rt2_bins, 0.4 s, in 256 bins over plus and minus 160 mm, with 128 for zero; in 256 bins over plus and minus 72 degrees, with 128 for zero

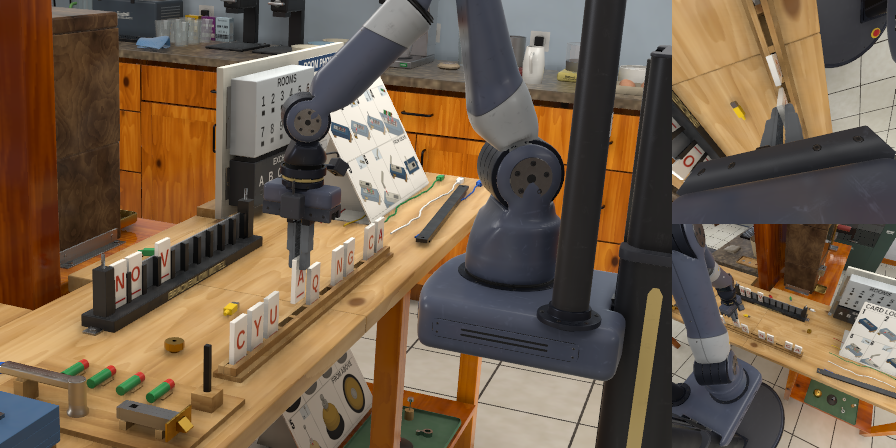R 355 166 903, 1 0 -100, -100 0 -1, 7. Base. Camera -239 1512 1389, 36 -89 -28, -92 -38 5

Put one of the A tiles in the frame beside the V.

0 167 123 172 128 128 128 255 128 128 128
